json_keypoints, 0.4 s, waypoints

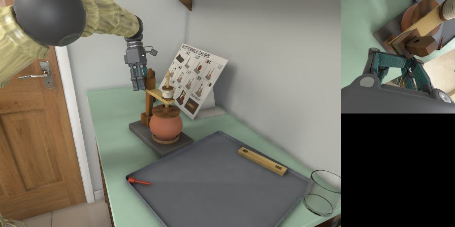R 757 -291 206, -6 -27 -96, -85 -49 19, 29. Base. Camera 235 -982 521, 63 62 -46, 71 -70 3
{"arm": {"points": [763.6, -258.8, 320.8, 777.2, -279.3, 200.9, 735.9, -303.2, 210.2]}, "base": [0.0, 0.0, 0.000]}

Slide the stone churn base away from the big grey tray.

{"arm": {"points": [767.3, -272.8, 302.7, 777.8, -289.6, 182.5, 741.3, -311.2, 190.0]}}
